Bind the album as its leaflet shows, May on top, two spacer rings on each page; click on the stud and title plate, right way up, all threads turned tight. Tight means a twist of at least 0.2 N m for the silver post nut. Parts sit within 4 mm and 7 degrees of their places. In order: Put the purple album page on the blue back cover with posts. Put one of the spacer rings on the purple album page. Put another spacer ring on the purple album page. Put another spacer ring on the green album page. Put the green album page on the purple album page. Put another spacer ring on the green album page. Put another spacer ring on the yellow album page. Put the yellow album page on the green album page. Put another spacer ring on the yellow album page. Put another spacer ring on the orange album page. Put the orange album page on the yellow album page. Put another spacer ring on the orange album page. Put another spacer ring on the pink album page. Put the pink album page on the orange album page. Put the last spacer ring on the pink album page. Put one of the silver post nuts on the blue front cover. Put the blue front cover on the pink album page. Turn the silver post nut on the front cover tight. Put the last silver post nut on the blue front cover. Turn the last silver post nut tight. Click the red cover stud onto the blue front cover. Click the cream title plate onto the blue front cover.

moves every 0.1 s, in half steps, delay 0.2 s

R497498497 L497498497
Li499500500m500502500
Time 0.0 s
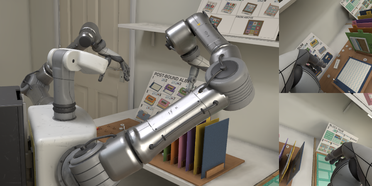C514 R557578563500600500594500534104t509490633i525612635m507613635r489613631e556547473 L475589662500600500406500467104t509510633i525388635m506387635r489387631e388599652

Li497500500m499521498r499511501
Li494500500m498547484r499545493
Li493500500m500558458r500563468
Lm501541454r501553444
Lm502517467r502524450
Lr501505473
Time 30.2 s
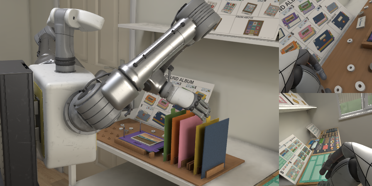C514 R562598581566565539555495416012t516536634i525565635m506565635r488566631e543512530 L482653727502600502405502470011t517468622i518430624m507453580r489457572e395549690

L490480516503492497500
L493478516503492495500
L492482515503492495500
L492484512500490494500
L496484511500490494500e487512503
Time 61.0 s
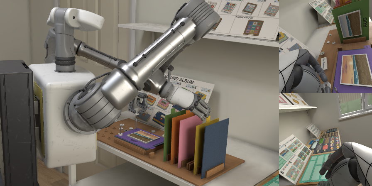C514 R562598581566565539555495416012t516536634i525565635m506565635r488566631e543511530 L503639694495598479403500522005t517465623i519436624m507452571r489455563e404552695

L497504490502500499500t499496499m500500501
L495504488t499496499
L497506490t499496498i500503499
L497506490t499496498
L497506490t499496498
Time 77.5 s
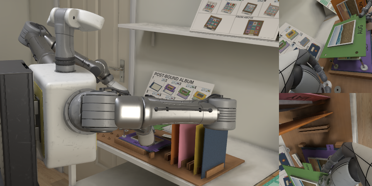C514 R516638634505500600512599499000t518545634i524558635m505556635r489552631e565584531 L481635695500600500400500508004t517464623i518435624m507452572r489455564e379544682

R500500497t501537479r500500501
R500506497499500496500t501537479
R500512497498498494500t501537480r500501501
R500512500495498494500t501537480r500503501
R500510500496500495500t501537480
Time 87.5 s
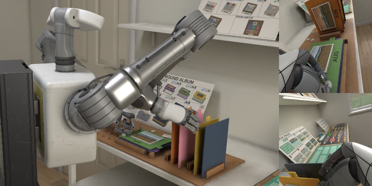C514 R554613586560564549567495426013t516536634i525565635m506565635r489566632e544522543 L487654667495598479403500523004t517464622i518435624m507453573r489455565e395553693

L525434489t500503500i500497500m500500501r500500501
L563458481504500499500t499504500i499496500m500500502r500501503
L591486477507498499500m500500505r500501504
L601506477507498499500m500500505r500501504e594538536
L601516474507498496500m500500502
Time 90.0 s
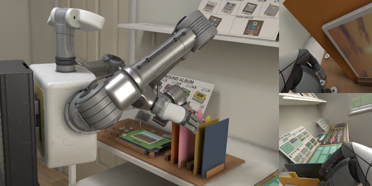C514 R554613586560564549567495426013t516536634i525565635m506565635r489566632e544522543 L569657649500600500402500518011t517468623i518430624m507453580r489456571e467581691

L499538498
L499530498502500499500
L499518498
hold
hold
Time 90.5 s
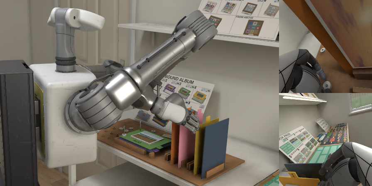C514 R554613586559564549567495426013t516536634i525565635m506565635r489566632e544522543 L569666650500600500402500517011t517468623i518430624m507453580r489456571e468588691

Lt500498500i500501500
Lt501495500i501505500
Lt501494500
Lt501494500i501505500
Lt500498499i500501499
Lt500496498i500504498m500500498r500500499
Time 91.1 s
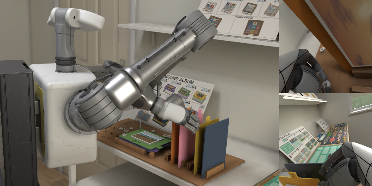C514 R554613586560564549567495426013t516536634i525565635m506565635r489566632e544522543 L569666650500600500402500517005t517464623i519433624m507453580r489456571e468588691

Lt500495498i500505498m500500496r500500497
hold
Lm500500497r500500497
Lt500495498m500500497r500500497
Lt500495498m500500497r500500497
hold
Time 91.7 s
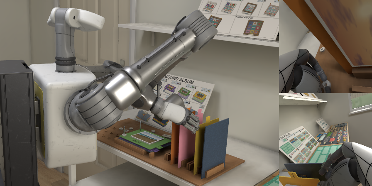C514 R554613586560564549567495426013t516536634i525565635m506565635r489566632e544522543 L569666650500600500402500517004t517464622i518434623m507453575r489456567e468588691

L500492497m500499498r500499498
L497482497
L487466503499500498500
L475452514497500500500t500494499i501506498m500500498r500499498e478462514
L451454529496498501500e456454522
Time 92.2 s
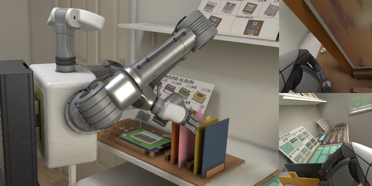C514 R554613586559564549567495426013t516536634i525565635m506565635r489566632e544522543 L568662650501600500402501517004t517463622i518434624m507452572r489455564e466586692

L426464542493498501500t500494498m500499497r500499498e430456528
L412472551491498502500
L411472555490498503500
L411474555490498503500t500494498i501506497m500500499r500499499
L411474553490498503500
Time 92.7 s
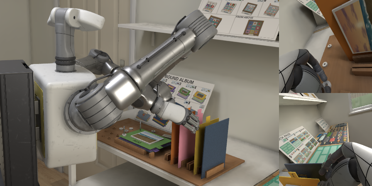C514 R554613586560564549567495426013t516536634i525565635m506565635r489566632e544522543 L549653662500600493401501515004t517463622i518434624m507451569r489454562e445573699

L411474553491498502500
L411472553491500502500
L409474554490500503500
L412474554490498503500
L417476550491498502500
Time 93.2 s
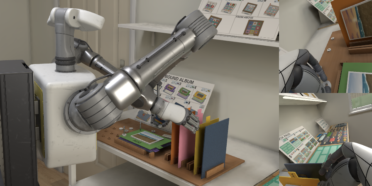C514 R554613586559564549567495426013t516536634i525565635m506565635r489566632e544522543 L525646677499599485401501514004t517463622i518434624m507452568r489453561e420560699

L423478545493498504500t500494498r500500499
L440490535494500502500t500494498
L460504521495500504500t500494498
L482508510t500494498
L494502502t500494498
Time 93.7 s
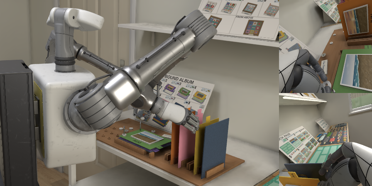C514 R554613586560564549567495426013t516536634i525565635m506565635r489566632e544522543 L507643688498598478401501512004t517463622i518434624m507452568r489453560e405554696

Lt500494498
Lt500494498
Lt500494498
Lt499494498
L499498496t499494498
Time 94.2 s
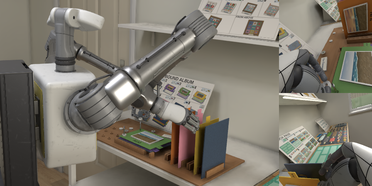C514 R554613586560564549567495426013t516536634i525565635m506565635r489566632e544522543 L506643689497598478401500512004t517463622i518434624m507452568r489453560e405554696

L499498490t499494498
L498498486t499494498
L498498486t499494498
L498498486t499494498
L500498487t499494498
L499500493t499494498
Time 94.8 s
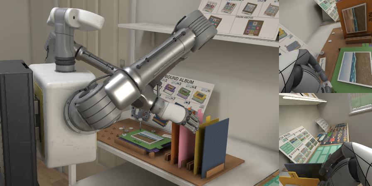C514 R554613586560564549567495426013t516536634i525565635m506565635r489566632e544522543 L506643687497598478401500512004t517463622i518434624m507452568r489453560e405554696

L499504496t499494498
L499504496t499494498
L499504496t499494498
L500504497t499494498
L499506498t499494498
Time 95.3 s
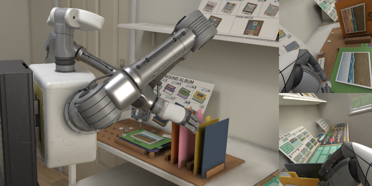C514 R554613586560564549567495426013t516536634i525565635m506565635r489566632e544522543 L506644686497598478401500512004t517463622i518434624m507452568r489453560e405555696

L499508498t499494498
L499508496t499495498
L499508496t499495498
L499510496502502499500t499494498
L497510497t499494498
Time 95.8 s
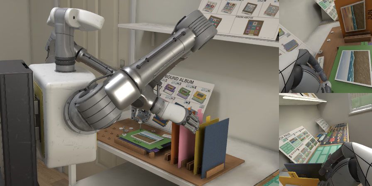C514 R554613586559564549567495426013t516536634i525565635m506565635r489566632e544522543 L506647686497598478401500512004t517463622i518434624m507452568r489453560e406556696

L499508498500500500500t499494498e513500502
L500510497t499494498
L499508496t499495498
L497510497t499495498
L499508498t499495498
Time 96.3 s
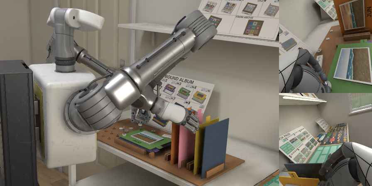C514 R554613586560564549567495426013t516536634i525565635m506565635r489566632e544522543 L506650686497598478401500513004t517463622i518434624m507452568r489453560e407556697

L499508498t499495498
L499508496t499494498
L499510496t499494498
L500510497t499494498
L499510498t499494498
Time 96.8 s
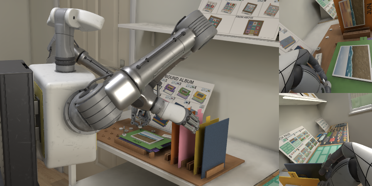C514 R554613586559564549567495426013t516536634i525565635m506565635r489566632e544522543 L506653686497598478401500513004t517463622i518434624m507452568r489453560e408557697

L497508497t499494498
L499508496t499494498
Lt499495498i501507497
Lt499495498
Lt499494498
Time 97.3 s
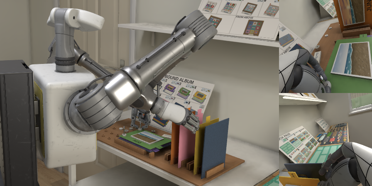C514 R554613586560564549567495426013t516536634i525565635m506565635r489566632e544522543 L506656686497598478401500513004t517463622i518434624m507452568r489453560e409559698

Lt499494498
Lt499494498
Lt499494498
L499492496t500497499i501503498
L499480496t500499500i500500501
L499462498t500501500i500499500
L499442498
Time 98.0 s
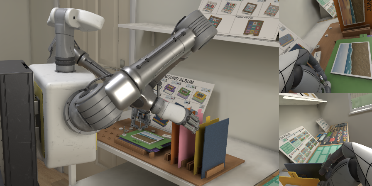C514 R554613586559564549567495426013t516536634i525565635m506565635r489566632e544522543 L506655686497598478401500513005t517463622i519434624m507452568r489453560e409558697

L492446512504500499500t500502500i500498500
L480466538512502498500t499505500i499496500m500501505r500502505
L470496560516504500500m500501506r500503507
L468522570517504499500i500498500m500500506r500502508
L468534570517504499500t500501500m500500507r500501506
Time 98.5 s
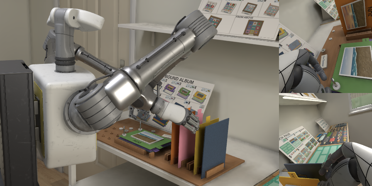C514 R554613586560564549567495426013t516536634i525565635m506565635r489566632e544522543 L502645694498599486401500514010t517468622i518430624m507453572r489455564e402554695

L470534560517504499500r500501504
L475528548514502498500m500501504
L480520535512502498500m500500502r500500501
L488512520r500500501
L495504507503500500500
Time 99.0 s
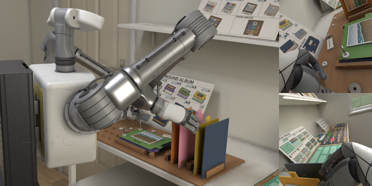C514 R554613586559564549567495426013t516536634i525565635m506565635r489566632e544522543 L495654711500600499402500517011t517469622i518430624m507453579r489457571e401555695

hold
hold
hold
hold
R508508503 L499510498
R516516510 L499526498
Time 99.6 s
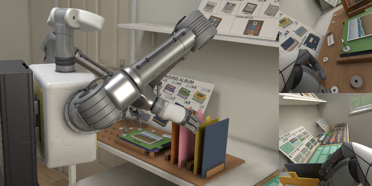C514 R554613586560564549567495426013t516536634i525565635m506565635r489566632e544522543 L495655712500600500402500517011t517469622i518430624m507453580r489457571e401556695

R520522514 L500536497e523512509
R520522514 L500538497
R518518511501500502500 L500530497503500500500
R514514507 L497522497
R507506502 L499510496
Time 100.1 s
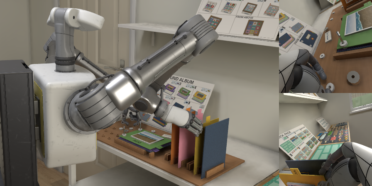C514 R559618590559564549567495426013t516536634i525565635m506565635r489566632e546527544 L495663712500600500402500517011t517469622i518430624m507453580r489457571e405559697

hold
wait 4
L500496497
hold
hold
hold
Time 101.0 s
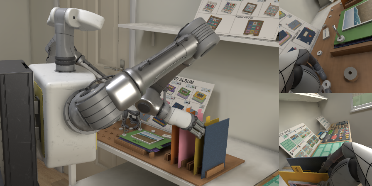C514 R560620591559564549567495426013t516536634i525565635m506565635r489566632e547528544 L495666712500600501402500517011t517469622i518430624m507453580r489457571e406559697

Rt500503500i499497500m500497500r500496500 Lt501496500i500504500
Rt501504500i499495500m500495500r500494500 Lt501495500i500505500
Rt501504500i500495500m500495500r500494500 Lt501495500i500505500
Rt501504500i500495500m500495500r500494500 Lt501495500i501505500
Rt501504500i500495500m500495500r500495500 Lt500498499i500503499
R499500498t501504500i500495500m500495500 Lt500495498i501505497m500500497r500499497
Rt500506498i499496498m500498499r500496499 Lt500495498r500500497
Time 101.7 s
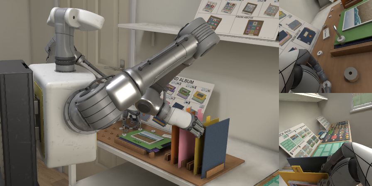C514 R560620591559564549567495426002t517541634i525559636m506559636r489558632e547528544 L495665712500600501402500517005t517464623i518434625m507453580r489457571e406559697

Rt502521491i497488494m500494496r500496498 Lt501493498i501506498m500500496r500500497
Rt504535482i496481490m499490494r500494497 Lt500495499i500504499m500500497r500500497
Rt505538478i496478488m499488493r500494497 Lm500500497r500500497
Rt505537479 Lm500500497r500499497
Rt504537479i497477488 Lt501495498i501505498
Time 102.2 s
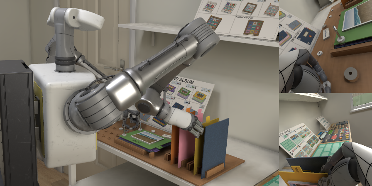C514 R560620591559564549567495426000t518544634i523557635m506557635r489555631e547528545 L495665712500600501402500517005t517464623i518435624m507453575r489456567e406559697

R497486497t504536480i497478489r500495498 L499494496t501494498i501506498m500500497r500499498
R499464498500502500500t504536480 L499488496t501493498r500499498
R499438498t504536480 L499474496t501495498i501505498r500499498
R497414497499502498500t504536480 L496460493t500496499i500504498r500499500
R499398496499504498500t504536480 L487446482500498500500m500500501r500500501
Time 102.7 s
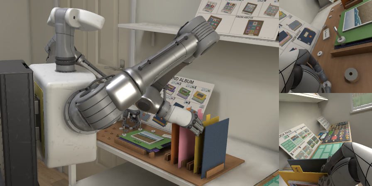C514 R560615591559565548566495425000t518544633i524556635m505557635r489555631e545522541 L495664712500600501402500517005t517464623i518434624m507453571r489455563e404558696

R499392496499504498500t504536480i496476488r500497499 L476436468500496500500i501504498m500500502r500501502
R497392497500504497500t504536480e468438454 L467432455499494498500
R499392498499504496500t503536479e465442456 L462432449497492500500
R499392498t503536480e468450456 L462434449498492501500t501495498i501505498
R499392498499504498500t503536480e471456457 L465442453500492500500m500500499r500500499
